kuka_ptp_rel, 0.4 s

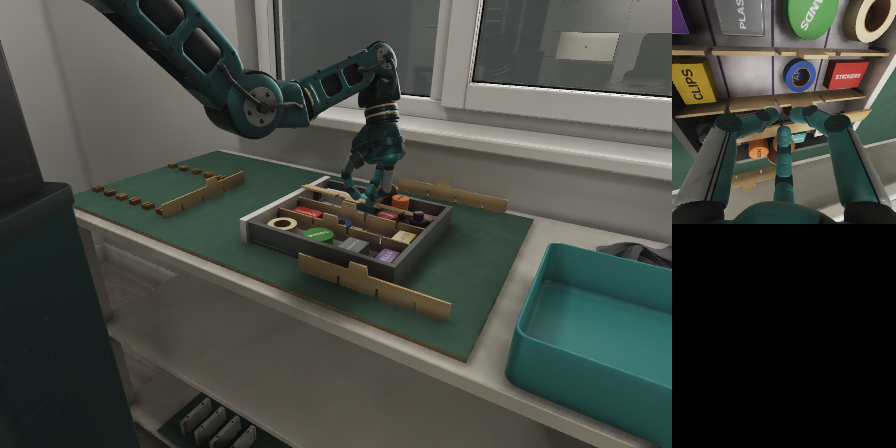R joints 41 35 70 -24 -109 -86, 443 -320 96, 22 19 -96, 76 58 29, 17, tips 0 -17 153, 15 9 153, -15 8 153. Torso joints 685. Base. Camera -342 -352 407, 89 10 -43, 12 -99 1

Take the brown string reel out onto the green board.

PTP_REL {A1 -3.18, A2 1.97, A3 -2.43, A4 -4.36, A5 0.53, A6 6.91}
GRIP(39.7)
SET_thumb({thumb_x 0.0, thumb_y -13.1, thumb_z -0.1})
SET_index({index_x 11.3, index_y 6.1, index_z 0.2})
SET_middle({middle_x -12.2, middle_y 6.3, middle_z 0.0})
